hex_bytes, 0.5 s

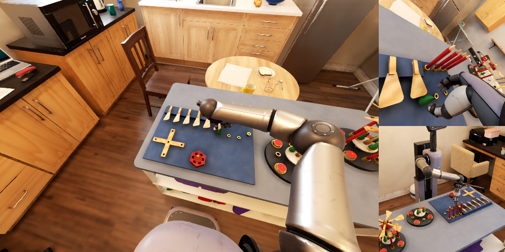R 155 529 386, -1 100 0, 93 0 37, 36, tips 13 15 105, 20 64 105, 5 64 106, -8 33 55. Base. Camera 608, 0 81 59, 100 0 0

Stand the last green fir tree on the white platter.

7FC80C9CA7F57D78089D180083E8008007CF8008017BF801800800800800800800
